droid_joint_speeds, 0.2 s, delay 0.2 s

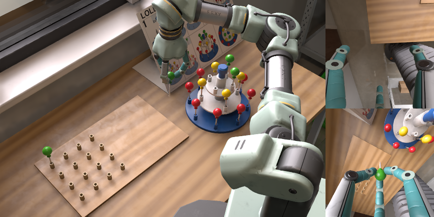R joints 117 87 -105 101 -131 127 0, 360 -543 997, 0 0 -100, -86 51 0, 21, tips 0 -16 146, 17 10 146, -16 9 146. L joints 116 41 -90 113 -107 121 -58, 414 180 1103, 0 0 -100, 0 -100 0, 142, tips 0 82 147, 71 -41 147, -71 -41 147. Torso joints 338. Base. Camera 87 348 1887, 21 -64 -74, -95 -31 0

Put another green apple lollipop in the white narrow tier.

[-0.16, 0.27, 0.41, -0.46, -0.58, 0.45, -1.76, 0.96, 0.000, 0.000, 0.000, 0.000, 0.000, 0.000, 0.000, 0.000, 0.000, 0.00, 0.00, 0.00, 0.00, 0.00, 0.00, 0.00, 0.00, 0.000, 0.000, 0.000, 0.000, 0.000, 0.000, 0.000, 0.000, 0.000, 0.000, 0.000, 0.000, 0.00]
